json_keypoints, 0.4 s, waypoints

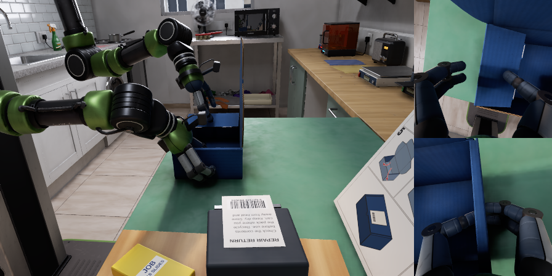R 578 -140 16, 62 1 -79, 1 -100 0, 4, tips 0 -11 125, 12 11 129, -12 11 129. L 554 85 87, 38 18 -91, 11 -98 -16, 62, tips 0 44 136, 12 -36 136, -12 -36 136. Base. Camera 656 -733 351, -13 91 -38, 99 12 -5
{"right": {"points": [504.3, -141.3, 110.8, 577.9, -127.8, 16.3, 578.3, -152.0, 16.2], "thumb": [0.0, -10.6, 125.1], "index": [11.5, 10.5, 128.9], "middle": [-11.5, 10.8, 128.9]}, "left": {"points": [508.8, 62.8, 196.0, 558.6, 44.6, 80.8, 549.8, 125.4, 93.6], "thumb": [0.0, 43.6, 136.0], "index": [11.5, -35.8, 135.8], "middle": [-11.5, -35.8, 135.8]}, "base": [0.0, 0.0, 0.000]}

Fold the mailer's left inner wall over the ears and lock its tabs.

{"right": {"points": [502.9, -142.5, 105.8, 577.2, -130.8, 11.8, 577.5, -150.8, 11.7], "thumb": [0.0, -3.6, 121.1], "index": [11.5, 5.4, 126.0], "middle": [-11.5, 4.7, 126.0]}, "left": {"points": [495.0, 73.7, 176.6, 559.9, 50.1, 72.3, 554.4, 120.4, 76.9], "thumb": [0.0, 34.7, 131.9], "index": [11.5, -31.8, 131.0], "middle": [-11.5, -31.8, 131.0]}, "base": [0.0, 0.1, 0.000]}
